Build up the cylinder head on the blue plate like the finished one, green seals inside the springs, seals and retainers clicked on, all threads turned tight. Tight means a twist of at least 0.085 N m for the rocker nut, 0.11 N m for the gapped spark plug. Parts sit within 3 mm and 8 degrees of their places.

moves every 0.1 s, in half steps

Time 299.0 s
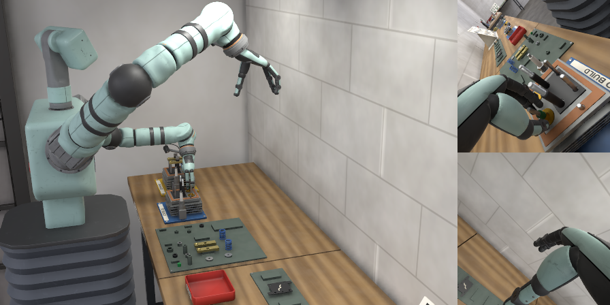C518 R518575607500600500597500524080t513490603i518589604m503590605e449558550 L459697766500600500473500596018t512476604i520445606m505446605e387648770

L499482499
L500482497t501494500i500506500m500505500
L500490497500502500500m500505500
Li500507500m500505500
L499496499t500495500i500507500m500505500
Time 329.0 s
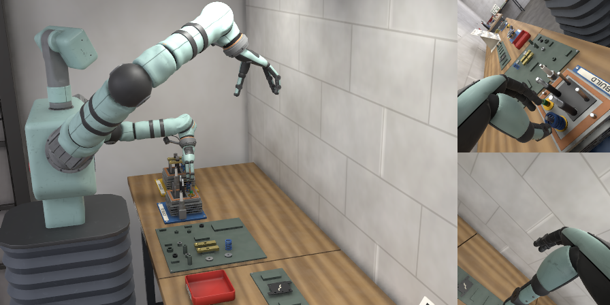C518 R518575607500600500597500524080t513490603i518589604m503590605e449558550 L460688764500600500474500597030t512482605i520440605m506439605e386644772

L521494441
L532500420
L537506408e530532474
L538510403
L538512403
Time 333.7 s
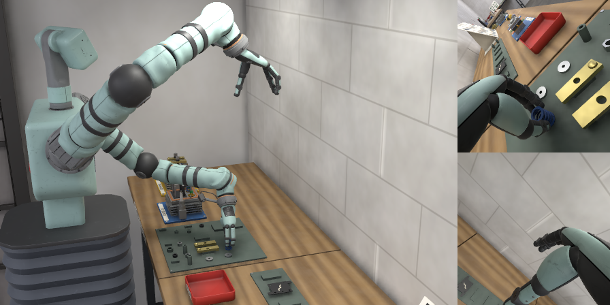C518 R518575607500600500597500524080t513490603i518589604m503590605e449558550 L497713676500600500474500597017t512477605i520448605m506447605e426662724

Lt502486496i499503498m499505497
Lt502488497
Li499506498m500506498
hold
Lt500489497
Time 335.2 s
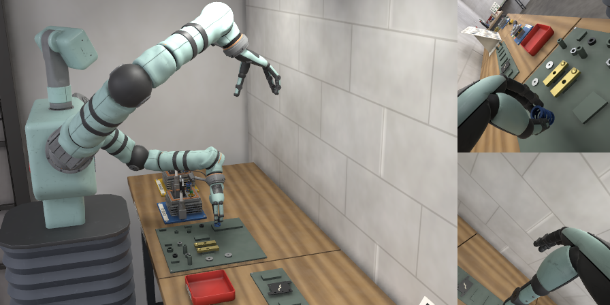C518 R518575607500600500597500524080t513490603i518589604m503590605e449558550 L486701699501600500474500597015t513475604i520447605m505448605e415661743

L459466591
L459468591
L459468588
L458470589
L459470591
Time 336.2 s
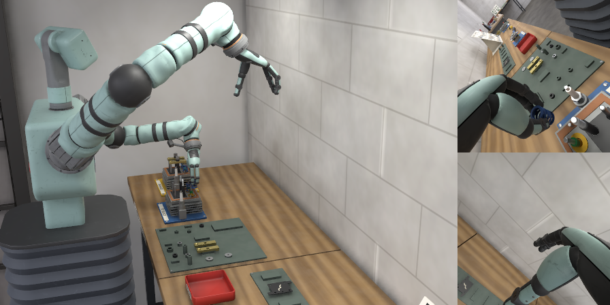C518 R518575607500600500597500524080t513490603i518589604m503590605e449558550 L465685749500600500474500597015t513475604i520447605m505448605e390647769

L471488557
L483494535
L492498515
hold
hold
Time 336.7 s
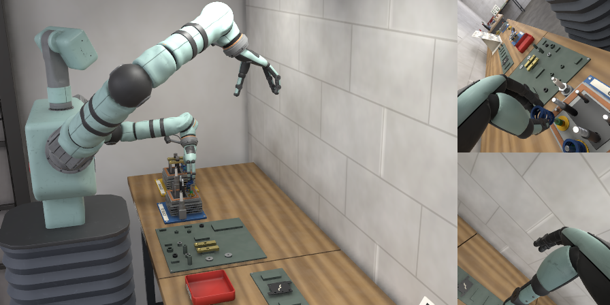C518 R518575607500600500597500524080t513490603i518589604m503590605e449558550 L462685755500600500474500597015t513475604i520447605m505448605e387644772

hold
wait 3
L497498497
L499498496
hold
hold
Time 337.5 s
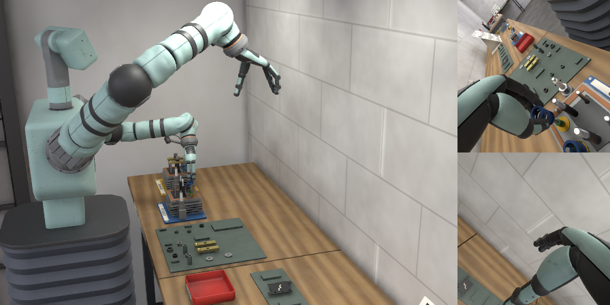C518 R518575607500600500597500524080t513490603i518589604m503590605e449558550 L462685755500600500474500597015t513475604i520447605m505448605e387645772

L497496497
hold
L499500499
L499510499
L497522500
L497532500
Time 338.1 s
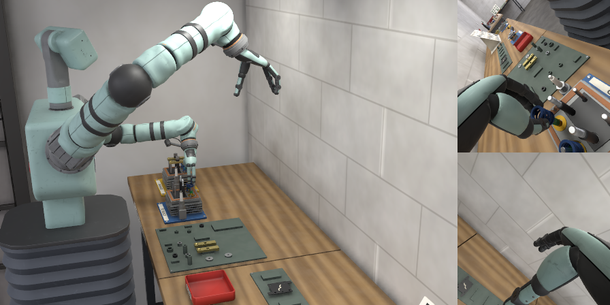C518 R518575607500600500597500524080t513490603i518589604m503590605e449558550 L462689755500600500474500597015t513475604i520447605m505448605e387646771

L499536499
L499534499
L499526499
L499514499
hold
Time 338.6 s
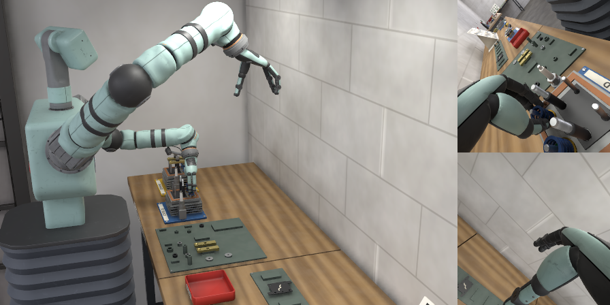C518 R518575607500600500597500524080t513490603i518589604m503590605e449558550 L462696755500600500474500597015t513475604i520447605m505448605e387650768

hold
hold
Lt501494498i499503499m500503499
Lt501500500i500501500m500501500
Lt500501500i500499500m500499500
Lt500501500i500498500m500498500
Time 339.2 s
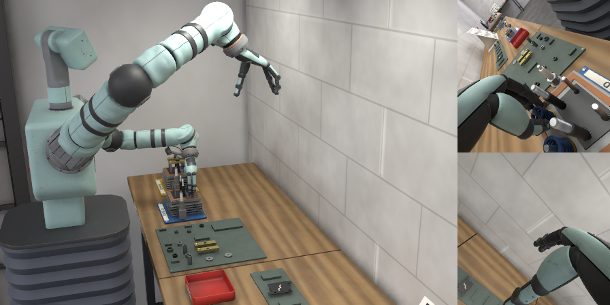C518 R518575607500600500597500524080t513490603i518589604m503590605e449558550 L462696755500600500474500597017t513477605i520447605m505447605e387650768

Lt500502500i500497500m500497500
Lt500502500i500497500m500497500
Lt500505500i500495500m500494500
Lt500504500
hold
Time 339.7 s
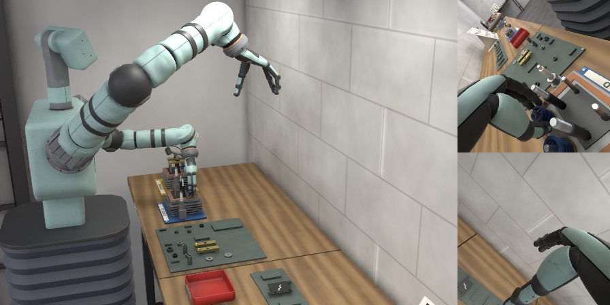C518 R518575607500600500597500524080t513490603i518589604m503590605e449558550 L462696755500600500474500597027t513481605i520441605m505441605e387650768

hold
L499488499
L499474499
L496466498
L496464498
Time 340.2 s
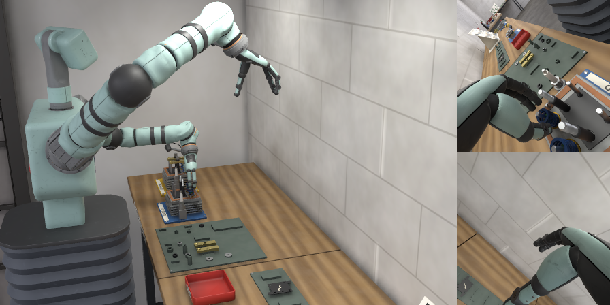C518 R518575607500600500597500524080t513490603i518589604m503590605e449558550 L462692755500600500474500597029t513482605i520440605m505440605e387648770

L499470499
L499484499
L499494499
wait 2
Li500498500m500501499
Lt500507501i499491502m499508495
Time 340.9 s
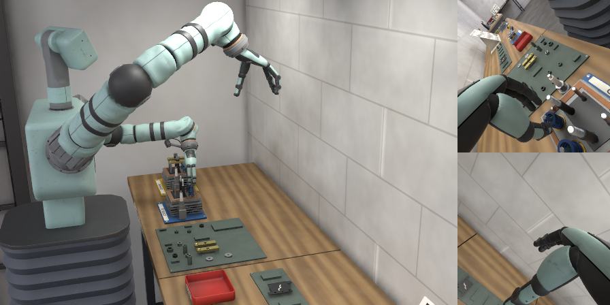C518 R518575607500600500597500524080t513490603i518589604m503590605e449558550 L462689755500600500474500597029t513482605i520440605m505440605e387646771

Lt499517501i496481501m499520481
Lt500524499i496476499m500521468
Lt500522498i495480497m500514468
Li496488497m500504479
Lt500507498m501502491
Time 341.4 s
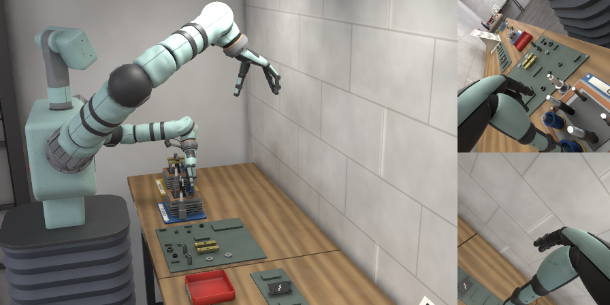C518 R518575607500600500597500524080t513490603i518589604m503590605e449558550 L462689755500600500474500597058t513508604i515412604m505463569e387646771

Lm500501495
Li499500500m500501496
Lt500501500m500500497
Lt500495501i499506501
L503498486t500490499i500511497
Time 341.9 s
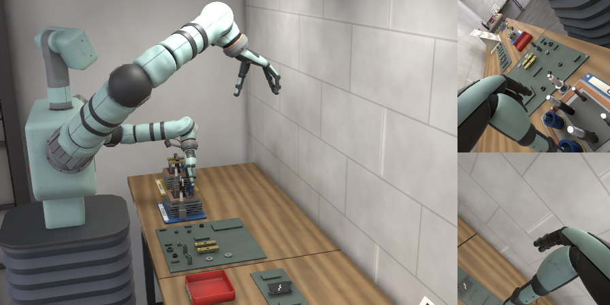C518 R518575607500600500597500524080t513490603i518589604m503590605e449558550 L462689755500600500474500597059t513510603i513412604m505464563e387646771

L511498468t500486494i500511495
L520504445t500486488i500512488e520522481
L526512423t500489488i500511489
L532516409t501489492i501511493
L537520402t500497499i500499500
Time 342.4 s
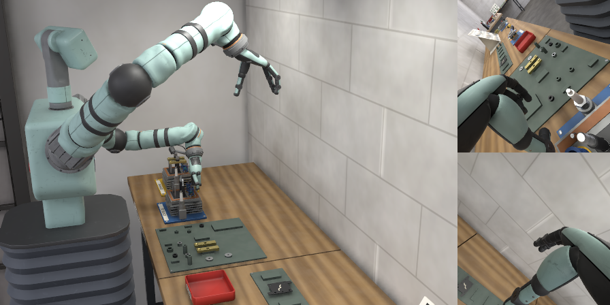C518 R518575607500600500597500524080t513490603i518589604m503590605e449558550 L468692738500600500474500597029t513490592i513433592m505464563e393652766

L535522401t500494498i500505498m500500498
L534522402t500496499i500504499m500500499
L535522403t500497498i501505497
L535524403t500501500i500501500m500500501e544532442
L534524405t500501500i500501500
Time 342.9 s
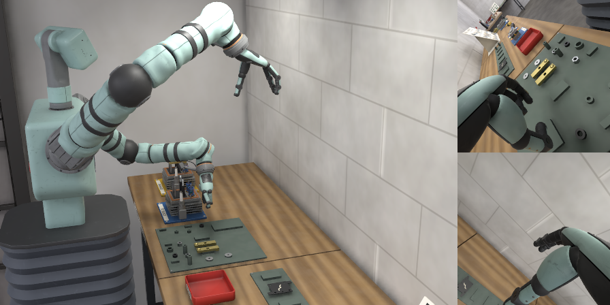C518 R518575607500600500597500524080t513490603i518589604m503590605e449558550 L479699711499600500474500597021t513485590i514437591m505464562e406660753

L534524405t501495499i501507499m500500499
L534524405t500498500i500501501m501500500
L535524403i500499501m500500501
L534526405m500500501
L532528406t500501500i500498500
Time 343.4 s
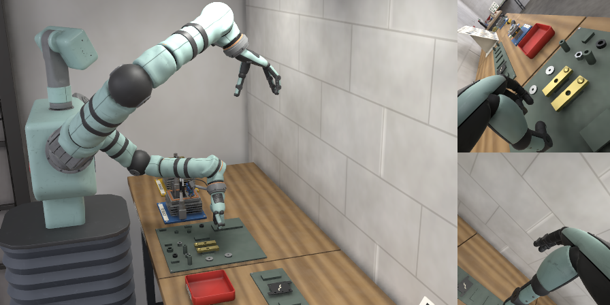C518 R518575607500600500597500524080t513490603i518589604m503590605e449558550 L489707685499600500474500597019t513483591i514439592m505464563e419663735

L532528409
L531526416
L523522434
L515516458
L506510480
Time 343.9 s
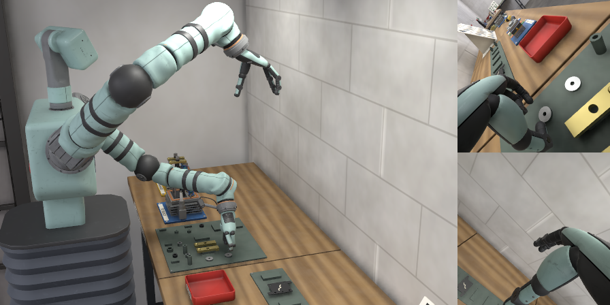C518 R518575606500600500597500524080t513490603i518589604m503590605e449558550 L497714664499600500474500597020t513483590i514438592m505464563e428662717

L500502494
hold
hold
hold
hold
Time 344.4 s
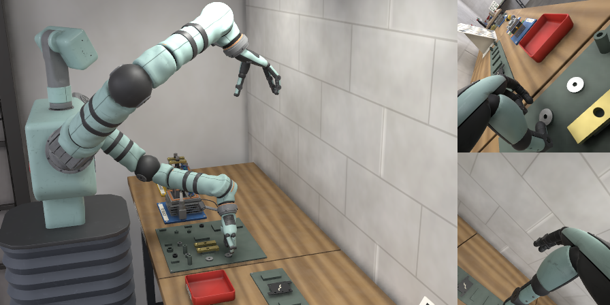C518 R518575607500600500597500524080t513490603i518589604m503590605e449558550 L497715663500600500474500597020t513483590i514438592m505464563e428662716

L497496503
L498496504
hold
hold
L496508501
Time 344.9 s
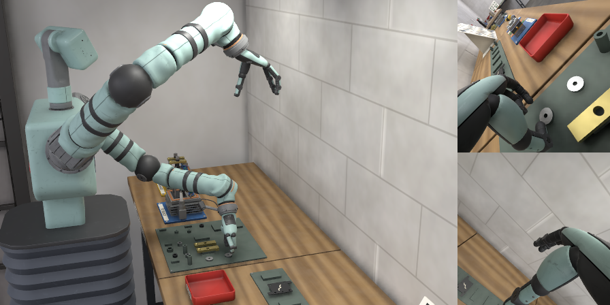C518 R518575607500600500597500524080t513490603i518589604m503590605e449558550 L497715664500600500474500597020t513483590i514438592m505464563e428662716

L496520501
L496524501
L496522501
L496512501
hold
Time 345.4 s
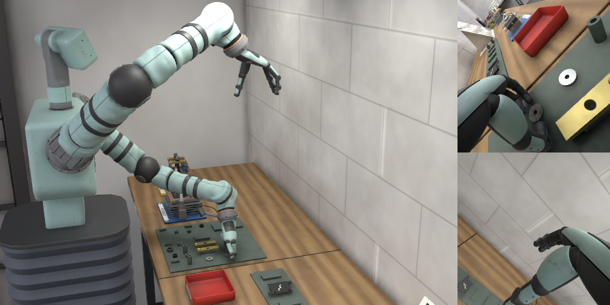C518 R518575607500600500597500524080t513490603i518589604m503590605e449558550 L497720663500600500474500597020t513483590i514438591m505464563e428662714

L497500503
Lt501497500i500502500
Lt501495500i500504501
hold
Li500504501
Lt500498500i500505500
hold
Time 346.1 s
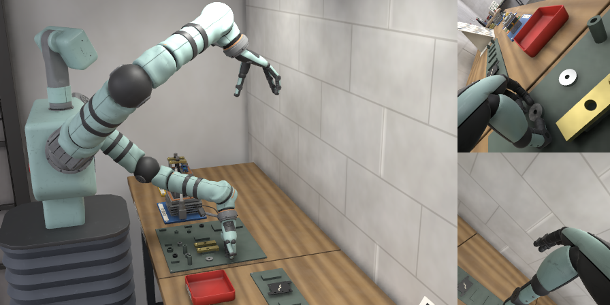C518 R518575607500600500597500524080t513490603i518589604m503590605e449558550 L497720663500600500474500597013t514478590i514443591m505464563e428662714

Lt500498500i500504500
Lt500501500i500500501
Lt500499499i500502499m500500499
Lt500497498i500504498m500500497
Lt501495498i501505498
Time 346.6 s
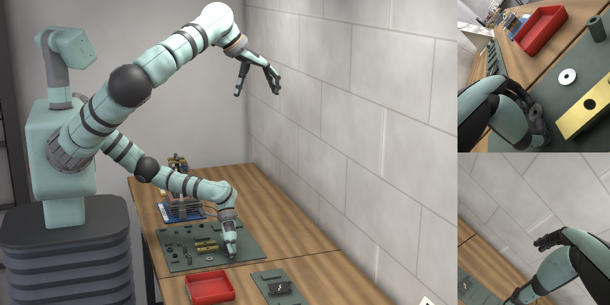C518 R518575607500600500597500524080t513490603i518589604m503590605e449558550 L497721664500600500474500597011t514478590i515445590m505464561e428662714

Lt501495499i501506499m500500497
Lm500500497
Lt500495499
Lm500500497
hold
